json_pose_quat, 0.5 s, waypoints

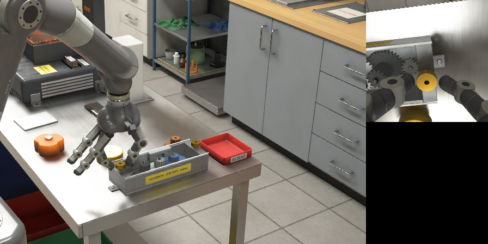R 509 103 85, 0 0 -100, -97 22 0, 31, tips 0 -29 176, 30 123 158, 0 26 178, -30 125 157. Camera -233 -1142 919, 55 71 -44, 80 -60 2
{"arm": {"position": [0.509, 0.103, 0.085], "rotation": [0.000, 0.623, -0.782, 0.000], "gripper": 0.031, "thumb": [0.000, -0.029, 0.176], "index": [0.030, 0.123, 0.158], "middle": [0.000, 0.026, 0.178], "ring": [-0.030, 0.125, 0.157]}}

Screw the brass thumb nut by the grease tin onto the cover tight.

{"arm": {"position": [0.509, 0.102, 0.085], "rotation": [0.000, 0.620, -0.785, 0.000], "gripper": 0.021, "thumb": [0.000, -0.024, 0.176], "index": [0.030, 0.125, 0.157], "middle": [0.000, 0.020, 0.178], "ring": [-0.030, 0.124, 0.157]}}
